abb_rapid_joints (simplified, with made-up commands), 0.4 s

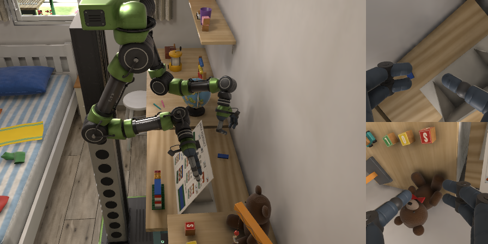R joints 0 -35 137 -68 -86 -86, 292 -391 368, 28 -47 -84, 11 88 -46, 45, tips 0 -31 145, 12 31 147, -12 30 146. L joints -27 11 97 37 -103 74, 494 -57 308, 30 -13 -95, -71 -69 -13, 38, tips 0 28 129, 12 -27 130, -12 -27 130. Torso joints 816. Base. Camera 137 -1271 1305, 8 79 -61, 100 -9 2
T_ROB_R: MoveAbsJ [0.4,-35.1,137.0,-68.5,-85.7,-85.9], v10, fine, tool0;
T_ROB_R: g_MoveTo 44.7;
T_ROB_R: Set_thumb [0.0,-31.3,145.5];
T_ROB_R: Set_index [11.5,30.7,146.5];
T_ROB_R: Set_middle [-11.5,30.1,146.4];
T_ROB_L: MoveAbsJ [-26.6,11.1,97.4,36.9,-102.8,73.5], v10, fine, tool0;
T_ROB_L: g_MoveTo 38.2;
T_ROB_L: Set_thumb [0.0,28.2,129.3];
T_ROB_L: Set_index [11.5,-27.0,130.4];
T_ROB_L: Set_middle [-11.5,-27.1,130.3];
Set_torso [815.6];
Set_base [0.0,0.0,0.0];

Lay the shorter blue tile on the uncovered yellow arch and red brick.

T_ROB_R: MoveAbsJ [0.4,-35.3,136.8,-68.5,-85.6,-85.6], v20, fine, tool0;
T_ROB_R: g_MoveTo 44.4;
T_ROB_R: Set_thumb [0.0,-30.9,145.6];
T_ROB_R: Set_index [11.5,30.1,146.5];
T_ROB_R: Set_middle [-11.5,30.8,146.2];
T_ROB_L: MoveAbsJ [-26.7,10.9,97.2,36.9,-102.5,73.4], v20, fine, tool0;
T_ROB_L: g_MoveTo 38.1;
T_ROB_L: Set_thumb [0.0,27.9,129.1];
T_ROB_L: Set_index [11.5,-27.1,130.3];
T_ROB_L: Set_middle [-11.5,-27.2,130.2];
Set_torso [810.1];
Set_base [-0.1,0.0,0.0];
